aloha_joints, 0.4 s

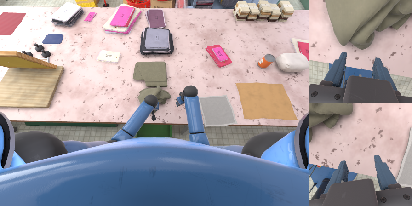R joints -4 -3 100 -1 -88 -20, 457 -192 165, 17 0 -99, 41 -91 7, 56. L joints -32 2 86 -5 -80 33, 427 20 117, 17 0 -99, 0 -100 0, 56. Torso joints 830. Base. Head 0 66. Camera 89 0 984, 41 0 -91, 0 -100 0
[-0.565, 0.035, 1.504, -0.095, -1.397, 0.577, 0.60, -0.071, -0.046, 1.746, -0.013, -1.528, -0.356, 0.60, 0.830, 0.000, 0.000, 0.000, 0.001, 1.152]

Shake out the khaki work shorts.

[-0.575, 0.028, 1.498, -0.100, -1.382, 0.587, 0.60, -0.078, -0.047, 1.743, -0.012, -1.521, -0.357, 0.60, 0.830, 0.000, 0.000, 0.000, 0.001, 1.152]
